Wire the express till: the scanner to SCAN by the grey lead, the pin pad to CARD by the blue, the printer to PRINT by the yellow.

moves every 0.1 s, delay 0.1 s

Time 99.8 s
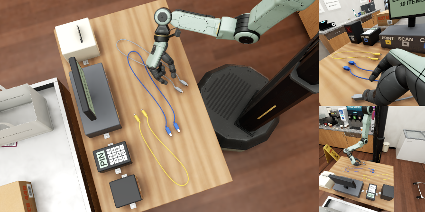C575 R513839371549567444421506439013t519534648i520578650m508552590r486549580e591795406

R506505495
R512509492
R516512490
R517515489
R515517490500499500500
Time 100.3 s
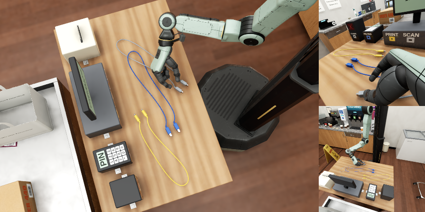C575 R519844367549567444421506438013t519534648i520578650m508552590r486549580e595796404

R509518494
R504516498t500501500i500499500
R501512499t500505500i500495500
R501507500
R501503500i501495500
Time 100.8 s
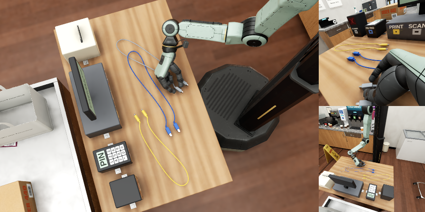C575 R522852364550566444422506438008t520537648i521576650m508552590r486549580e598797404

Rt500503500i501495500
R500501500t500503500i501495500
Rt500503500i500495500
Rt500504500i500495500
Rt500502499i500497499
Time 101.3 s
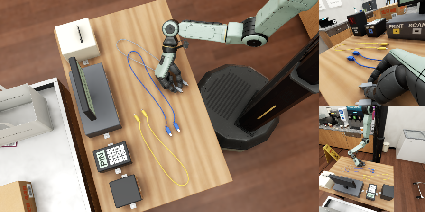C575 R522852364550567444422506438002t520540649i522570651m508552590r486549580e598797404

Rt501506498i501493497m500500498r500500498
Rt501511496i502489495m500499496r500500496
Rt500508498i501493498
Rt500504499i501497499m500500496r500500496
R500497500m500500496r500500497
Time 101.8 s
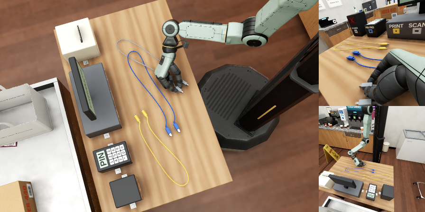C575 R523852364550567444422506438000t520541648i522568650m508552586r487549576e598797404

R500493500m500500496r500500497
R498489499500503497500i500496499m500500496r500501497
R496486499499506494500
R492484498498510489500
R488484497498514484500t500505499i501495499m500501498r500501498
